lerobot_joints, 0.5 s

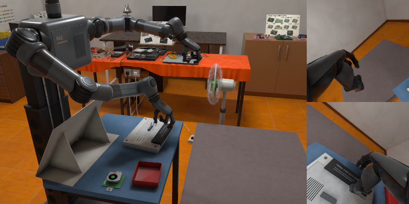R joints 56 1 -84 70 27 -71 85, 498 184 873, -16 -3 -99, 98 11 -16, 58, tips 17 9 123, 27 85 124, 6 84 124, -13 40 67. L joints 0 87 -2 116 63 -59 40, 552 442 1130, 1 1 -100, -99 -14 -1, 11, tips 17 -27 108, 26 -64 109, 6 -44 75, -13 -40 67. Torso joints 780. Base. Camera 1025 -910 1558, -42 80 -42, 89 46 -2
{"right_j1.pos": 55.6, "right_j2.pos": 0.9, "right_j3.pos": -84.2, "right_j4.pos": 69.7, "right_j5.pos": 26.8, "right_j6.pos": -71.3, "right_j7.pos": 85.3, "right_grip.pos": 61, "right_thumb_x.pos": 16.8, "right_thumb_y.pos": 9.5, "right_thumb_z.pos": 123.4, "right_index_x.pos": 27.0, "right_index_y.pos": 84.6, "right_index_z.pos": 124.4, "right_middle_x.pos": 5.6, "right_middle_y.pos": 84.0, "right_middle_z.pos": 124.4, "right_ring_x.pos": -13.1, "right_ring_y.pos": 40.0, "right_ring_z.pos": 66.6, "left_j1.pos": -0.1, "left_j2.pos": 87.0, "left_j3.pos": -2.5, "left_j4.pos": 115.5, "left_j5.pos": 62.6, "left_j6.pos": -58.8, "left_j7.pos": 40.5, "left_grip.pos": 11, "left_thumb_x.pos": 17.3, "left_thumb_y.pos": -26.9, "left_thumb_z.pos": 107.9, "left_index_x.pos": 25.6, "left_index_y.pos": -64.4, "left_index_z.pos": 108.7, "left_middle_x.pos": 5.6, "left_middle_y.pos": -43.6, "left_middle_z.pos": 75.1, "left_ring_x.pos": -13.1, "left_ring_y.pos": -40.5, "left_ring_z.pos": 66.9, "t1.pos": 780.4, "forward.pos": 0.0, "left.pos": 0.0, "turn_left.pos": 0.0}

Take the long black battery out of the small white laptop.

{"right_j1.pos": 53.8, "right_j2.pos": -1.5, "right_j3.pos": -85.8, "right_j4.pos": 64.0, "right_j5.pos": 25.1, "right_j6.pos": -67.5, "right_j7.pos": 86.4, "right_grip.pos": 61, "right_thumb_x.pos": 17.0, "right_thumb_y.pos": 9.0, "right_thumb_z.pos": 123.4, "right_index_x.pos": 26.7, "right_index_y.pos": 84.5, "right_index_z.pos": 124.4, "right_middle_x.pos": 5.6, "right_middle_y.pos": 84.1, "right_middle_z.pos": 124.2, "right_ring_x.pos": -13.3, "right_ring_y.pos": 39.9, "right_ring_z.pos": 65.8, "left_j1.pos": -0.1, "left_j2.pos": 86.9, "left_j3.pos": -2.4, "left_j4.pos": 115.5, "left_j5.pos": 62.6, "left_j6.pos": -58.7, "left_j7.pos": 40.4, "left_grip.pos": 5, "left_thumb_x.pos": 17.4, "left_thumb_y.pos": -30.9, "left_thumb_z.pos": 105.9, "left_index_x.pos": 25.1, "left_index_y.pos": -58.1, "left_index_z.pos": 107.2, "left_middle_x.pos": 5.6, "left_middle_y.pos": -43.7, "left_middle_z.pos": 75.7, "left_ring_x.pos": -13.1, "left_ring_y.pos": -39.5, "left_ring_z.pos": 66.9, "t1.pos": 780.4, "forward.pos": -0.1, "left.pos": 0.0, "turn_left.pos": 0.0}
